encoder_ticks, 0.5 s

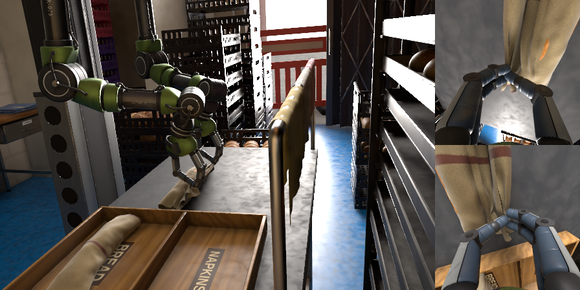R joints -16 -13 95 7 -108 17, 343 -142 66, 23 0 -97, 97 0 23, 0, tips 0 -6 142, 12 6 144, -12 5 144. L joints -31 -8 91 14 -106 32, 342 56 67, 23 0 -97, -97 0 -23, 0, tips 0 4 142, 12 -4 144, -12 -7 145. Torso joints 836. Base. Camera 717 -1063 470, -29 91 -29, 96 28 -8
1865,1905,3126,2132,823,2241,0,0,-6,142,12,6,144,-12,5,144,1701,1961,3078,2207,845,2408,0,0,4,142,12,-4,144,-12,-7,145,836,0,0,2048

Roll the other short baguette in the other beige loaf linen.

1836,1836,3203,2134,851,2269,0,0,1,139,12,0,141,-12,0,142,1654,1898,3157,2205,870,2454,0,0,-3,139,12,2,141,-12,2,142,836,0,0,2048
